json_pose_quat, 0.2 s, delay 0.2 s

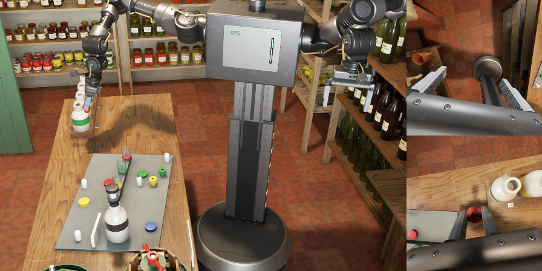R 171 -707 203, 15 -31 -94, -90 -44 0, 29. L 431 344 504, 0 0 -100, 0 -100 0, 110. Base. Camera 1708 202 1187, -81 -20 -55, -24 97 1
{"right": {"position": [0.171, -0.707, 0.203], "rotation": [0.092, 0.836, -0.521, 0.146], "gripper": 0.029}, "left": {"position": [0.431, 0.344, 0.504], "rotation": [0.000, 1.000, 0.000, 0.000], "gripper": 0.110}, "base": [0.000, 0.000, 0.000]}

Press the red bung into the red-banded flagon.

{"right": {"position": [0.088, -0.777, 0.214], "rotation": [0.103, 0.791, -0.587, 0.138], "gripper": 0.017}, "left": {"position": [0.430, 0.343, 0.504]}}
